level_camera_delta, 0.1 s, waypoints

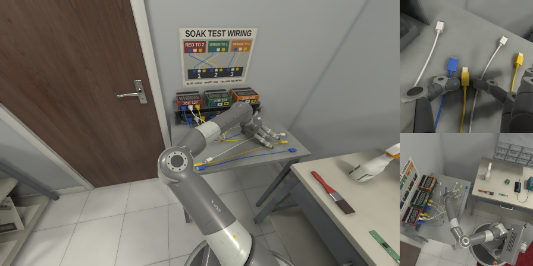R 353 550 613, 57 76 32, 58 -10 -81, 26, tips 0 -25 157, 30 123 158, 0 24 160, -30 125 157. Base. Head 17 41. Camera 559, 1 67 74, 100 -1 0

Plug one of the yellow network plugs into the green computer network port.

R500504500499500500490t500503501i500502498m500493500r500499502 B500500500 E499500
